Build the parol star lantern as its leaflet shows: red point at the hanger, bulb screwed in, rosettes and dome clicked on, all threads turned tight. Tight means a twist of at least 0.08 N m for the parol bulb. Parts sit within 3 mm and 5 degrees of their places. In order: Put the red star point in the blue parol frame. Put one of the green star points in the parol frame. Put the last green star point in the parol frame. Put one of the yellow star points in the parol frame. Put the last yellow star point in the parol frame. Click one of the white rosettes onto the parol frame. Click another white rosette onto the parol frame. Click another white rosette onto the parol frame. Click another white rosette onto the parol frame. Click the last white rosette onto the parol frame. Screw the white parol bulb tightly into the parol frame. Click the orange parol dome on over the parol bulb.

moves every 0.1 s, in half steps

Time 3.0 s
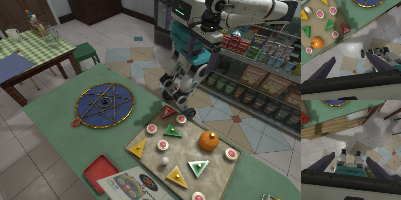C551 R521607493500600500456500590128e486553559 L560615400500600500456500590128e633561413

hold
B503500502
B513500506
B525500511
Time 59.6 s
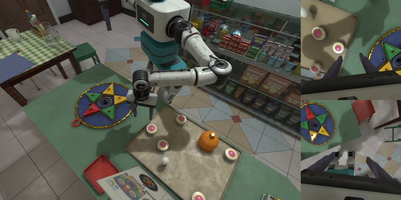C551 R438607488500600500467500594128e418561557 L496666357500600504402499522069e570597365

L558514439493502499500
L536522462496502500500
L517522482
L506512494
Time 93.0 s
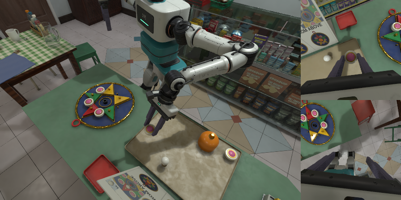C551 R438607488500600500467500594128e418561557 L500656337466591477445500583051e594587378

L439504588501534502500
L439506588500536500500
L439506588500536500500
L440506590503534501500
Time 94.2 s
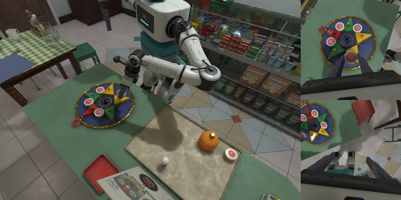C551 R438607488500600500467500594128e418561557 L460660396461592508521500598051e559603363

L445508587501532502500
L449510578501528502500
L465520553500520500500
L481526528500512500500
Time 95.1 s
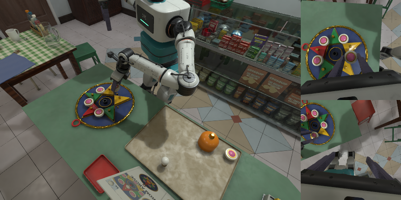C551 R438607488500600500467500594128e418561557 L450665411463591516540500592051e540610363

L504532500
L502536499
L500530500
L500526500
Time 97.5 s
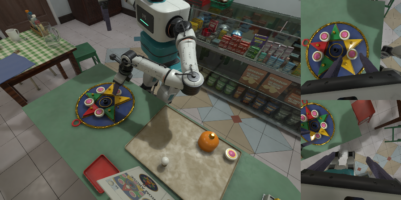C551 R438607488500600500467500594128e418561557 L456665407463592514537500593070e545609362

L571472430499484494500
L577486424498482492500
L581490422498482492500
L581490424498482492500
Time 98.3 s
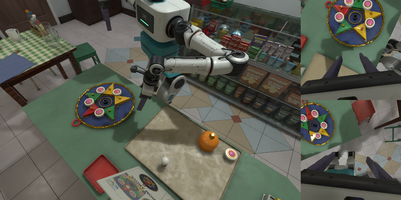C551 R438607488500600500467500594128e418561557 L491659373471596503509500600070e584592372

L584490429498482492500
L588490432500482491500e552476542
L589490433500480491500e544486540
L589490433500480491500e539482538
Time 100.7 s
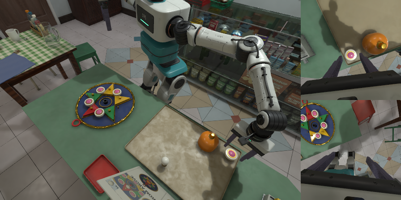C551 R438607488500600500467500594128e418561557 L597671313499600500441499581070e601585386

hold
hold
L500514500
L500530500
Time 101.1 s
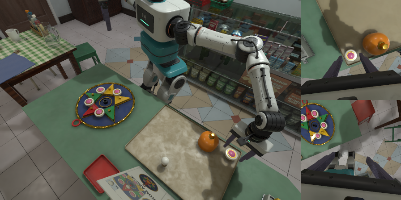C551 R438607488500600500467500594128e418561557 L597673313500600500441500581070e601586386

L498532501
L500526500
L500516500
L500508500
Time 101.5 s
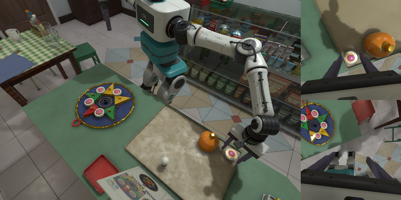C551 R438607488500600500467500594128e418561557 L597678313500600500441500581070e600587385

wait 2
L500500500500500500460
L500500500500500500460
L500500500500500500460
hold
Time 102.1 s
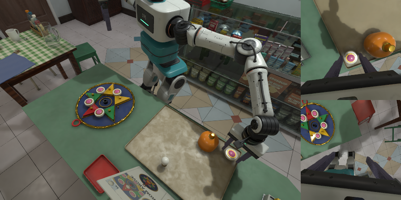C551 R438607488500600500467500594128e418561557 L597678313500600500441500581053e600587385

L500500500500500500460
L500500500500500500490
L500496500500500500490
L500472500500500500490
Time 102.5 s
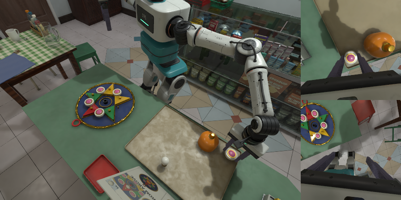C551 R438607488500600500467500594128e418561557 L597677313500600500441500581051e600587385

L500446500
L495422503
L488408507
L472410515
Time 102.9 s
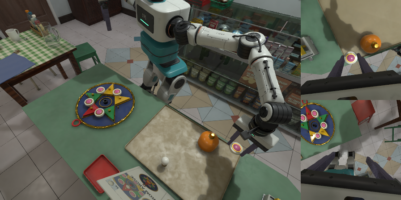C551 R438607488500600500467500594128e418561557 L595659314500600500441500581051e603583388

L450420525
L431442536
L416464543
L411482546
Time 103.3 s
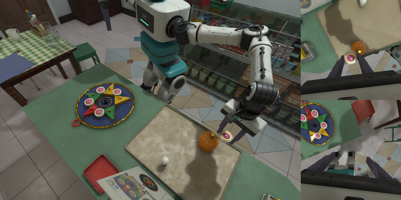C551 R438607488500600500467500594128e418561557 L579648322501600499441501581051e605577392

L408494548
L405502547
L405504547e494508489
L406508549
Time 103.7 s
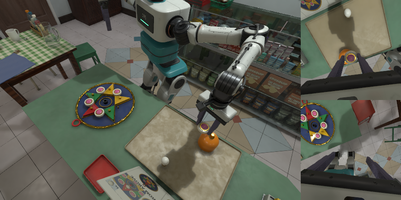C551 R438607488500600500467500594128e418561557 L558648333501600499441501581051e605577392

L407510546
L407512546
L409514547
L409514547
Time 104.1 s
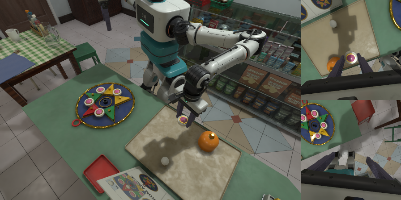C551 R438607488500600500467500594128e418561557 L538650343501600500441501581051e600579386

L407514546
L407514546
L409514547
L409514547
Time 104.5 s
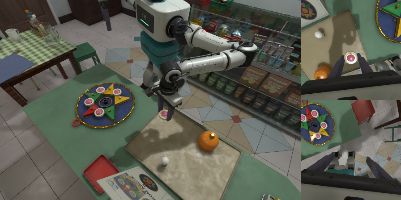C551 R438607488500600500467500594128e418561557 L517653354500600500441500581051e591585376

L409514547
L408514545
L408514545
L408512545
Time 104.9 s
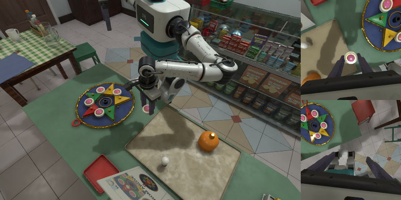C551 R438607488500600500467500594128e418561557 L497657364500600500441500581051e574597367

L408512545e404548475
L408514548
L408514548
L409514547
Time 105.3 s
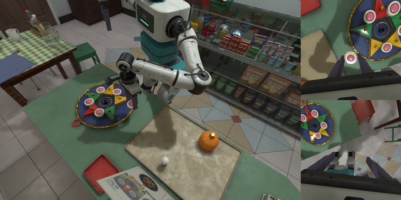C551 R438607488500600500467500594128e418561557 L476660374500600500441500581051e551608362

L408512545
L412514543
L420516541e421508513
L444522531e446492509
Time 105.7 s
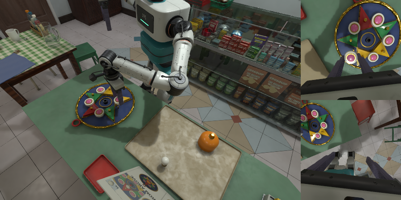C551 R438607488500600500467500594128e418561557 L458663384501600500441500581051e530613365

L467524515
L487516505
hold
hold
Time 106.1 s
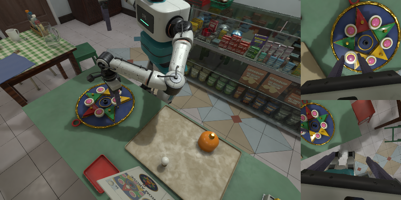C551 R438607488500600500467500594128e418561557 L455666385500600500441500581051e526613366

hold
L500516500
L502532499
L502534499
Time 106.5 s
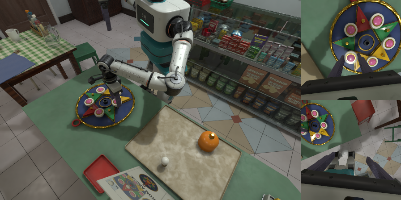C551 R438607488500600500467500594128e418561557 L455670385500600500441500581051e527614366

L502530499
L500528500
L500524500
L500522500
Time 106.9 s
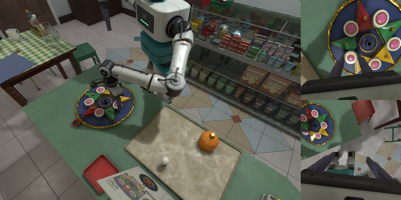C551 R438607488500600500467500594128e418561557 L455676385500600500441500581051e528616366

L500520500
L500520500
L501524502
L501512502
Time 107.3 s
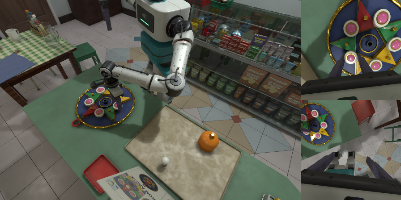C551 R438607488500600500467500594128e418561557 L455677385500600499441500581051e528617366

L501498502
L501494502
hold
hold
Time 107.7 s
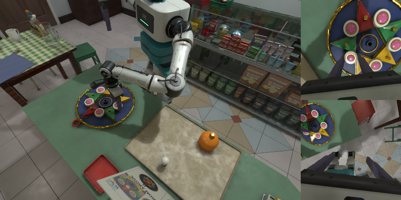C551 R438607488500600500467500594128e418561557 L455677385500600500441500581051e528617366

hold
L500496500500500500515
hold
hold
hold
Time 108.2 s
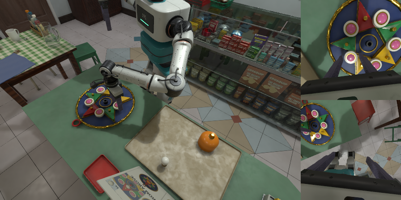C551 R438607488500600500467500594128e418561557 L455676385500600500441500581066e528617366

L500496500502500499497
L500474500
L504452495
L523448471500498500500
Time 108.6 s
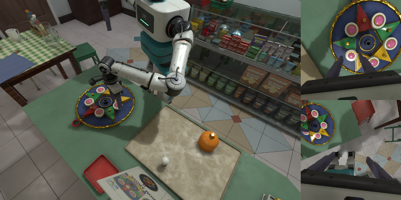C551 R438607488500600500467500594128e418561557 L456669384500600500441500581063e528615366

L543458445500494500497
L557474428500490500500
L563490423500490500497e570472487
L563496420499490498500
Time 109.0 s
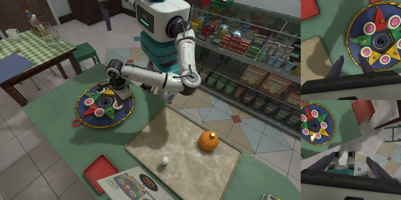C551 R438607488500600500467500594128e418561557 L469664368500600500435500576057e541609363

L563496420499490498500
L562498421500490500500
L562498418500490500500
L563496420499490498500
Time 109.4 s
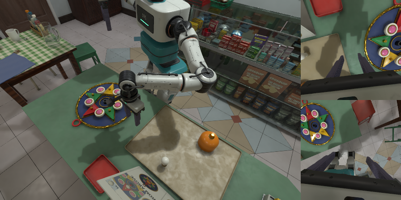C551 R438607488500600500467500594128e418561557 L483664350500600500430500571057e555605362

L562496421499490498497
L562496421500490500500
L563496420500490500500
L563498420497490499500
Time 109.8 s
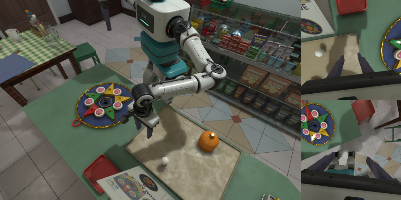C551 R438607488500600500467500594128e418561557 L497663332500600501424499565054e564602364

L563498420497490499500
L563496420500488500500
L562496421500490500500
L558498423497490499500
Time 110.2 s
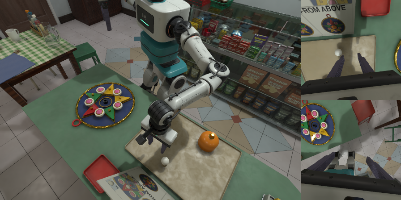C551 R438607488500600500467500594128e418561557 L511662314500600501419499559054e567601364

L554500427497490499500
L540510448
L522518470497498499500
L510512485
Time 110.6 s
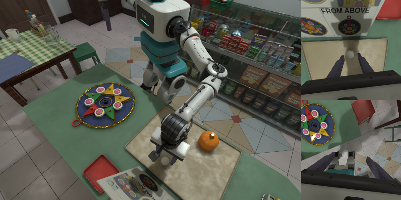C551 R438607488500600500467500594128e418561557 L519665304500600501417499556054e565601364

L503504496
hold
hold
L498524501
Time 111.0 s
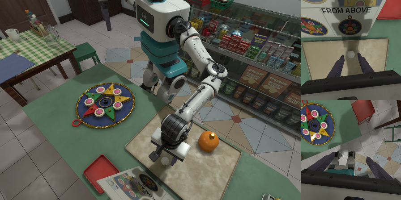C551 R438607488500600500467500594128e418561557 L519665304500600500417500556054e565602364

L496546502
L498548501
L500538500
L498524501
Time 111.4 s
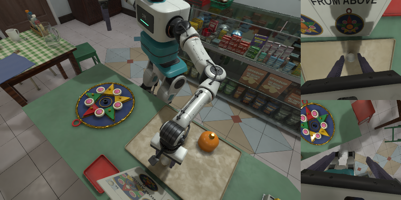C551 R438607488500600500467500594128e418561557 L519675305500600500417500556054e565604364

L498512501
hold
hold
L500498500500498500497
hold
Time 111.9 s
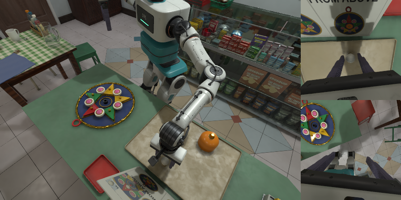C551 R438607488500600500467500594128e418561557 L518676305500600500417500555054e564604364

L500500500500500500500
hold
hold
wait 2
L500500500500500500497
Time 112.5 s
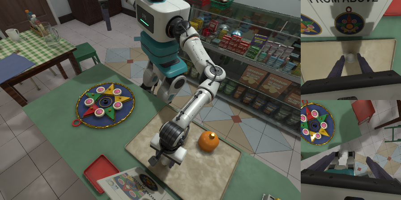C551 R438607488500600500467500594128e418561557 L518676305500600500417500555051e564604364

hold
L500500500500500500497
hold
L500500500500500500497
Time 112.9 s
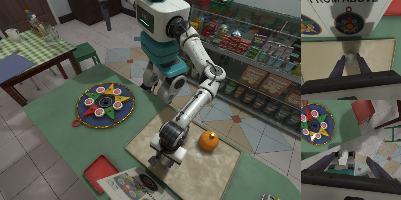C551 R438607488500600500467500594128e418561557 L519676305500600500417500555046e564604364

hold
L500500500500500500497
hold
L500500500500500500497
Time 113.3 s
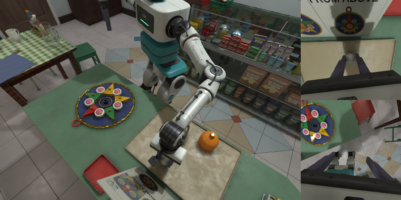C551 R438607488500600500467500594128e418561557 L519676305500600500417500555040e564604364

hold
L500500500500500500497
hold
L500500500500500500497
hold
L500500500500500500497
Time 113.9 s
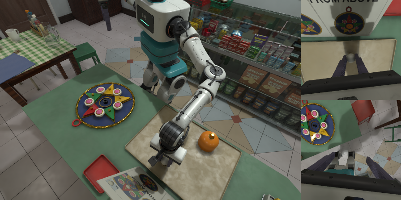C551 R438607488500600500467500594128e418561557 L519676305500600500417500555034e564604364

L500496500
L500472500
L498448501e504478498
L485434515500494500500e504478500
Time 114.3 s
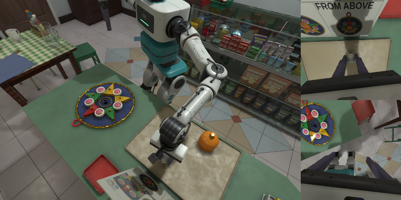C551 R438607488500600500467500594128e418561557 L518668305500600500416500555034e565602364

L470432532500486500500
L454454553502478499500
L437480568502472499500
L429494575500468500500
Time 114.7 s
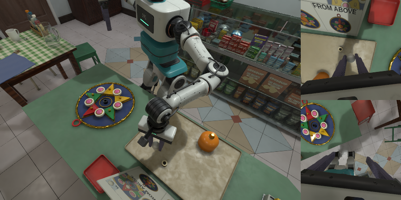C551 R438607488500600500467500594128e418561557 L506659318500600500408501539034e565600364

L430500577500468500500
L430502577503468501500
L428502578503468501500
L428500578501468502500
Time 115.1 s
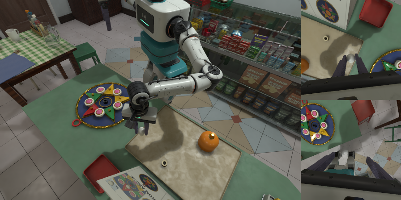C551 R438607488500600500467500594128e418561557 L491659335500600500401501515034e560603363

L430500577501468502500
L430500577503468501500e450514495
L430500577502468499500e443510497
L429500575500468500500
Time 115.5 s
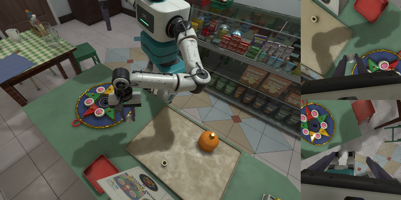C551 R438607488500600500467500594128e418561557 L475659352501600500400501491034e549606362

L430500577501468502500
L430500577501468502500
L429500575500468500500
L430500577500468500500
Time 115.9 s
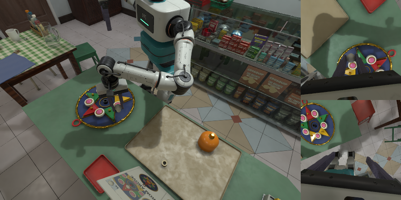C551 R438607488500600500467500594128e418561557 L459659369501600500406500466034e534610363

L430500577501468502500e427506517
L430500577501468502500e424490519
L429500575501468502500e424488523
L433504573501470502500
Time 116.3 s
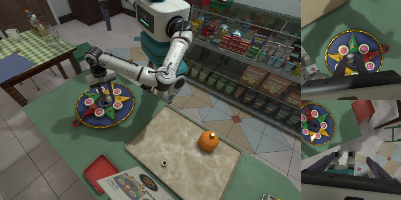C551 R438607488500600500467500594128e418561557 L444660386500600500417500444034e517609368

L439508567501472502500
L455516547500480500500
L473522526500488500500
L491516512
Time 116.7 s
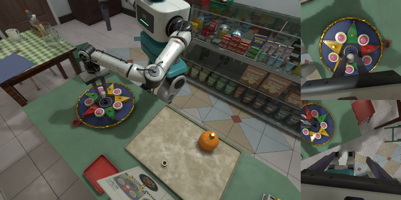C551 R438607488500600500467500594128e418561557 L435663395501600500425501434034e505611374

L499506503
hold
L500500500
L500500500501498502500
